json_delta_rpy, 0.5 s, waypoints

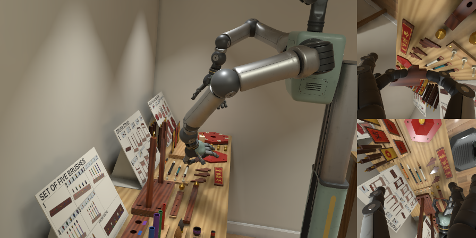R 484 -259 362, 17 0 -99, -93 34 -16, 126, tips 0 -76 145, 23 102 129, 0 74 147, -23 102 129. L 468 2 138, -18 -69 -70, 84 27 -48, 33, tips 0 27 129, 23 -82 143, 0 -24 131, -23 -82 143. Base. Camera 347 1610 743, 14 -96 -25, -98 -17 9

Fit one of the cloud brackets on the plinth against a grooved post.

{"right": {"position": {"x": 0.0, "y": 0.0, "z": -0.1}, "rotation": {"roll": 0.1, "pitch": 0.0, "yaw": 0.0}, "thumb": {"thumb_x": 0.0, "thumb_y": 0.2, "thumb_z": 0.1}, "index": {"index_x": 0.0, "index_y": 0.3, "index_z": -0.3}, "middle": {"middle_x": 0.0, "middle_y": -0.1, "middle_z": 0.0}, "ring": {"ring_x": 0.0, "ring_y": 0.3, "ring_z": -0.3}}, "left": {"position": {"x": 0.0, "y": -0.1, "z": -0.1}, "grip": 0.14, "thumb": {"thumb_x": 0.0, "thumb_y": -3.9, "thumb_z": -1.7}, "index": {"index_x": 0.0, "index_y": -0.1, "index_z": -0.1}, "middle": {"middle_x": 0.0, "middle_y": 5.7, "middle_z": -2.2}, "ring": {"ring_x": 0.0, "ring_y": -0.4, "ring_z": -0.2}}, "base": {"forward": -0.4, "left": 52.8, "turn_left": -0.1}}
